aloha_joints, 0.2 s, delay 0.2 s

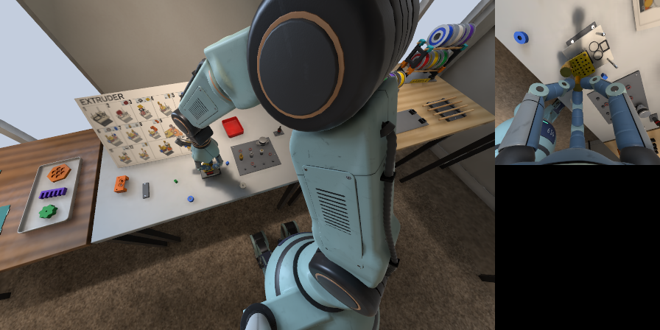R joints -31 20 110 -8 42 98, 375 232 891, 0 0 -100, 47 -88 0, 10, tips 0 -13 146, 13 6 146, -10 6 146. Torso joints 221. Base. Head -17 61. Camera 38 191 1450, 46 -14 -88, -30 -95 0
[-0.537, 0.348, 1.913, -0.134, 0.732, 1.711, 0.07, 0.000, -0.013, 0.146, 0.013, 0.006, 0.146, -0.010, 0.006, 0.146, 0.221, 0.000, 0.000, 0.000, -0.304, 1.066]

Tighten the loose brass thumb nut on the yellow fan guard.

[-0.538, 0.345, 1.916, -0.143, 0.729, 1.698, 0.03, 0.000, 0.002, 0.138, -0.006, -0.003, 0.134, 0.008, -0.006, 0.133, 0.221, 0.000, 0.000, 0.000, -0.304, 1.066]
